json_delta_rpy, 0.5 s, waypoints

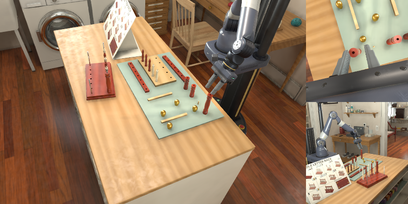R 422 337 159, 47 -2 -88, -4 -100 1, 36. Base. Camera 1029 966 891, -32 -63 -71, -91 41 4

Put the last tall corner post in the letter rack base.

{"arm": {"position": {"x": -11.9, "y": 11.8, "z": -6.0}, "rotation": {"roll": 0.3, "pitch": 2.1, "yaw": 2.5}}}
